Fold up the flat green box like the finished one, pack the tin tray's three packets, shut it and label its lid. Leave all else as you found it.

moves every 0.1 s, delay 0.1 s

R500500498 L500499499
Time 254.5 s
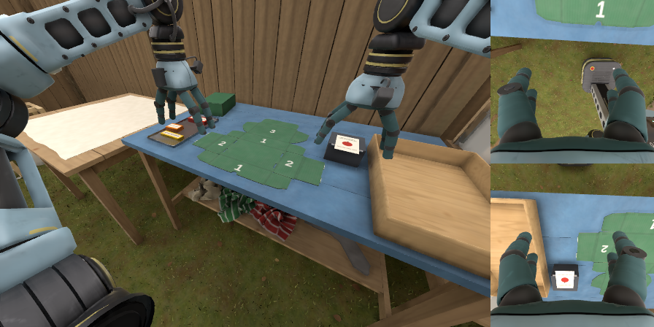C537 R564544328500600500410500544112t519434631i519566631m481566631r481434631e575511255 L467541347500600500590500457112t519566631i519434631m481434631r481566631e418513295 E526537

R500498498 L500498499
R500495498e499497501 L501495498e501496501
R501491499e500492501 L501490498e501491501
R501486498e500486501 L501485498e501485501
R501481498e500482501 L500480499e501480500
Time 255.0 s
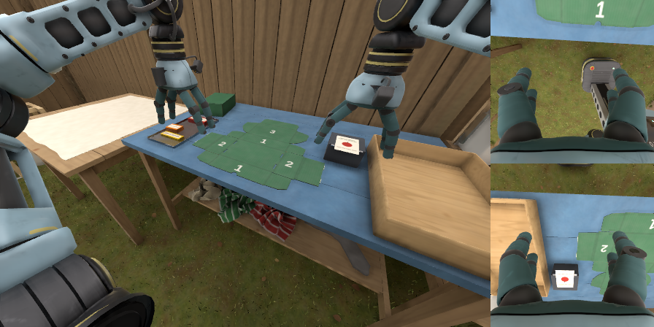C537 R564544328500600500410500543112t519434631i519566631m481566631r481434631e575511255 L468540347500600500590500457112t519566631i519434631m481434631r481566631e418513295 E526537

R500476498e499479502 L500476499e501477500
R500471499e497477503 L500471499e502474501
R500467499e495477504 L500467498e503472501
R500469498e497476503 L501469498e502472501
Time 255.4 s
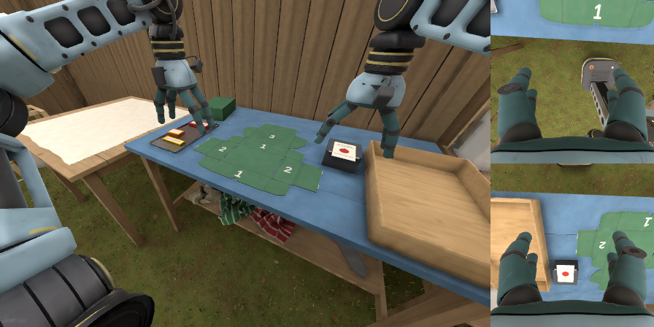C537 R564543328500600500410500544112t519434631i519566631m481566631r481434631e575511255 L467540347500600500590500457112t519566631i519434631m481434631r481566631e418513295 E526537

R501471498e498476502 L501471498e502473500
R501474498e499476501 L501473498e501474501
R501475498e500476501 L500474499e501474501
R500475498e500476501 L500474499e501474501
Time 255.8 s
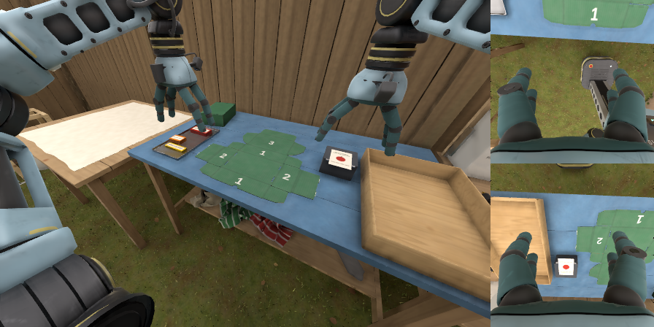C537 R564542328500600500410500543112t519434631i519566631m481566631r481434631e574511256 L468539347500600500590500457112t519566631i519434631m481434631r481566631e419513295 E526537

R500474498e499476501 L500474499e501474501
R500474498e499476501 L501474498e501474501
R501474498e499476502 L501473498e501474501
R501475498e500476501 L501474498e501474501
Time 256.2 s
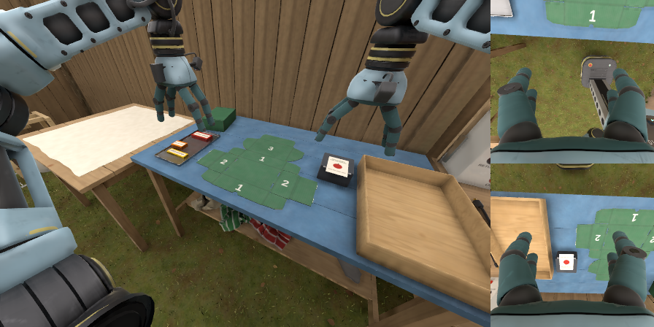C537 R564542328500600500410500543112t519434631i519566631m481566631r481434631e574511255 L467539347500600500590500457112t519566631i519434631m481434631r481566631e419513295 E526537

R501475498e500476501 L500475498e500475501
R500474498e499476502 L500474498e501474501
R500474498e499476501 L500474498e501474501
R500474498e499476502 L500473499e501474501
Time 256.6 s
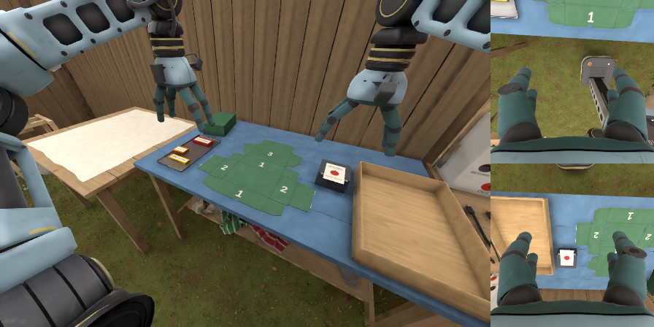C537 R564542328500600500410500544112t519434631i519566631m481566631r481434631e574511255 L467539347500600500590500457112t519566631i519434631m481434631r481566631e419513295 E526537

R501473498e499476502 L501473499e502474501
R501474498e499476501 L501474499e501474501
R501475498e499476501 L501474498e501474501
R500475498e499476501 L500474498e501475501
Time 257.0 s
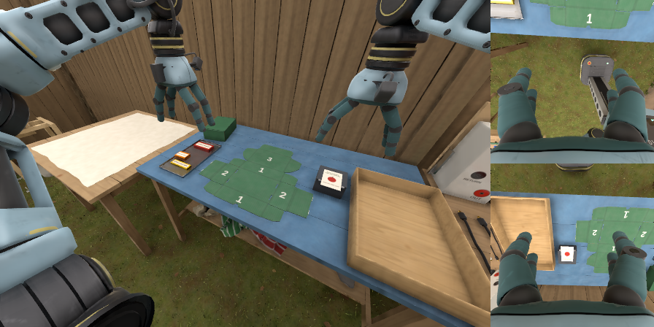C537 R564542328500600500410500543112t519434631i519566631m481566631r481434631e574511255 L468539347500600500590500457112t519566631i519434631m481434631r481566631e419513295 E526537

R500475498e499476501 L500474498e501475501
R500474498e499476502 L500474498e501474501
R501474498e499476502 L501474498e501474501
R501473498e499476502 L501473498e501474501
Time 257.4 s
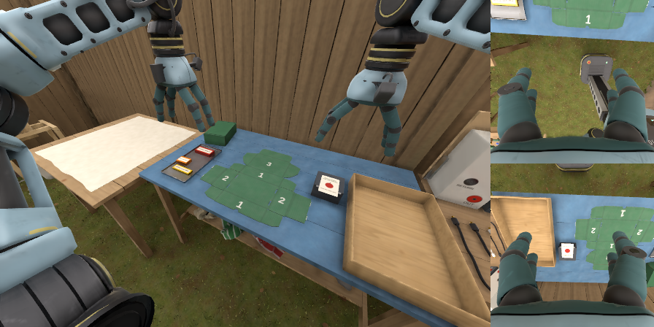C537 R564542328500600500410500543112t519434631i519566631m481566631r481434631e574511255 L467539347500600500590500457112t519566631i519434631m481434631r481566631e419513295 E526537

R501474498e500475501 L501473498e501474501
R500474498e500475501 L500473498e501473501
R500476498e501474501 L500475498e500474501
R500479498e502474500 L500478498e499475501
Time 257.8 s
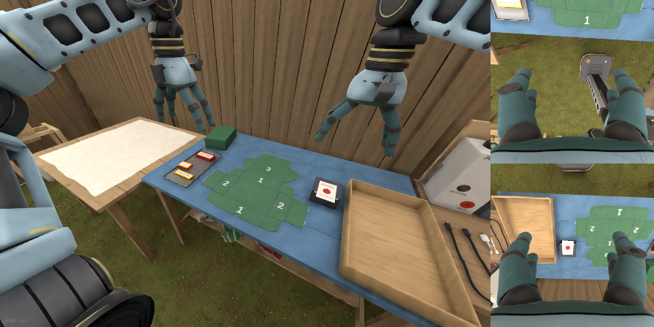C537 R564543328500600500410500543112t519434631i519566631m481566631r481434631e574511255 L467539347500600500590500457112t519566631i519434631m481434631r481566631e419513295 E526537

R501483497e502479500 L501483498e499480501
R501488497e501486500 L501488499e500486501
R501493498
hold
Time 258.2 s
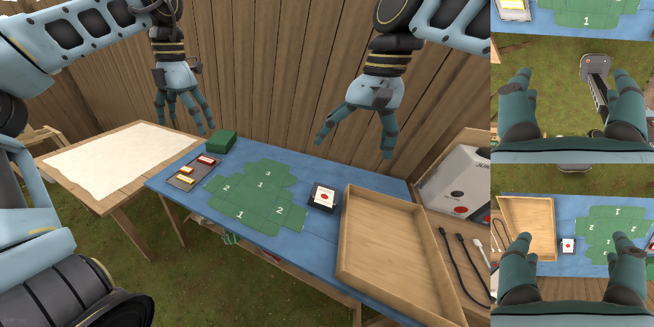C537 R564544328500600500410500543112t519434631i519566631m481566631r481434631e576511255 L467541347500600500590500457112t519566631i519434631m481434631r481566631e418514295 E526537

hold
hold
hold
B500502500
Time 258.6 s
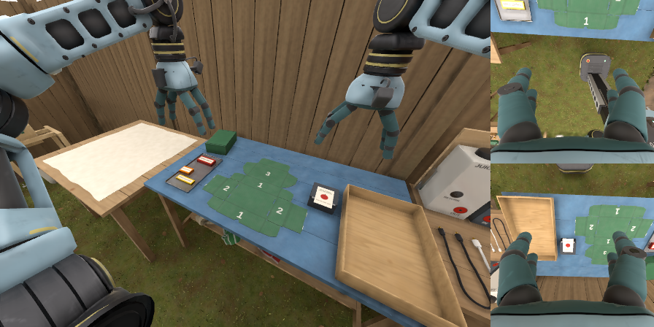C537 R564544328500600500410500543112t519434631i519566631m481566631r481434631e575511255 L467541347500600500590500457112t519566631i519434631m481434631r481566631e418513295 E526537

B501507499
B502516499
B503526498
B504534498
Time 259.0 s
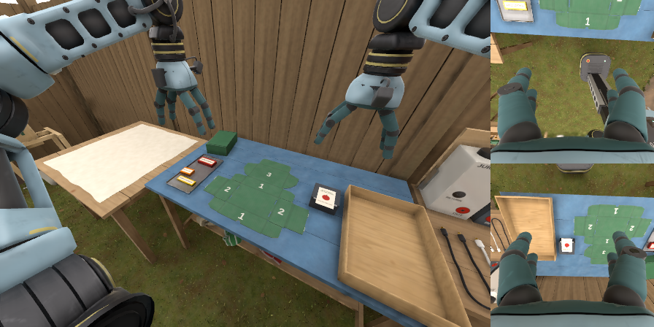C537 R564544328500600500410500543112t519434631i519566631m481566631r481434631e575511255 L467540347500600500590500457112t519566631i519434631m481434631r481566631e418514295 E526537

B505541497
B505547497
B506552496
B506555496
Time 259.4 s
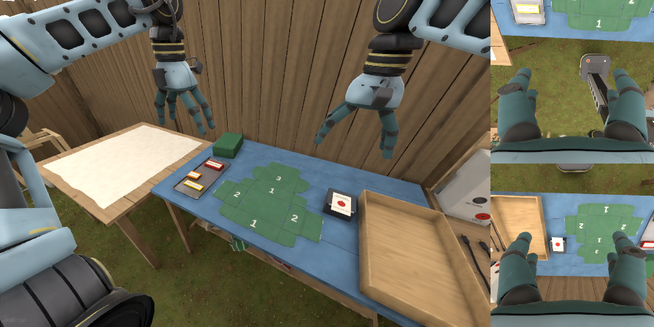C537 R564544328500600500410500543112t519434631i519566631m481566631r481434631e577511254 L467541347500600500590500457112t519566631i519434631m481434631r481566631e420513293 E526537

L500499498 B507557496
B507557496
B507556496
B506554496
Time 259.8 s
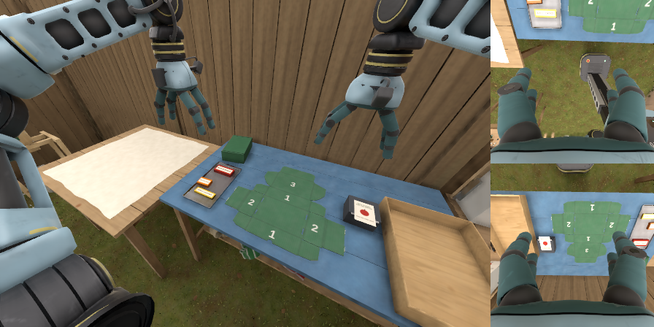C537 R564544328500600500410500543112t519434631i519566631m481566631r481434631e578511253 L467541347500600500590500457112t519566631i519434631m481434631r481566631e421513293 E526537

B505550496
B505544497
B504537497
B503529498
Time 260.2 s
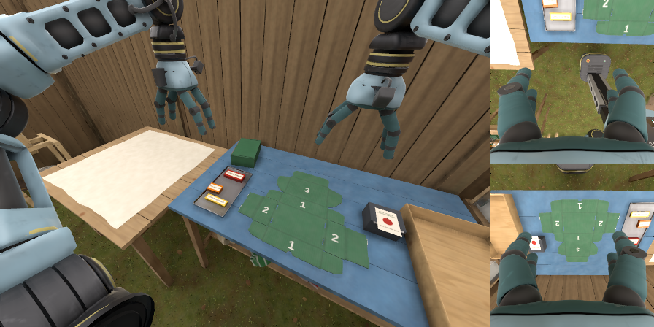C537 R565544327500600500410501543112t519434631i519566631m481566631r481434631e578511253 L468541346501600500590499457112t519566631i519434631m481434631r481566631e421513293 E526537

B502521498
B502512499
hold
hold
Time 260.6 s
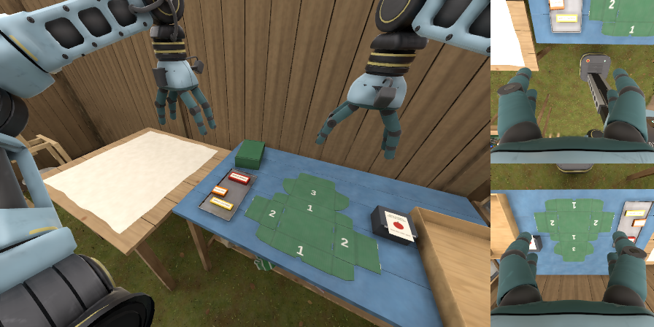C537 R565544327500600500410501543112t519434631i519566631m481566631r481434631e577511254 L468541346500600500590499457112t519566631i519434631m481434631r481566631e419513294 E526537

hold
hold
hold
hold
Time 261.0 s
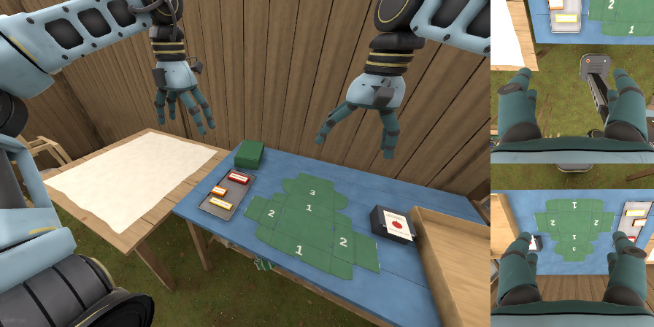C537 R564544328500600500410500544112t519434631i519566631m481566631r481434631e575511255 L467541347500600500590500457112t519566631i519434631m481434631r481566631e418513295 E526537

hold
hold
hold
hold
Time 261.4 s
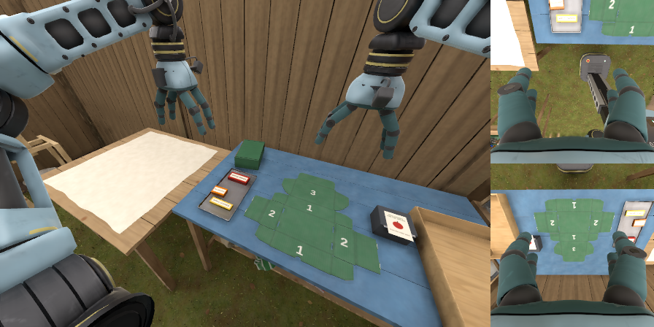C537 R564544328500600500410500543112t519434631i519566631m481566631r481434631e575511255 L468541347500600500590500457112t519566631i519434631m481434631r481566631e418513295 E526537

hold
hold
E495504
E474517
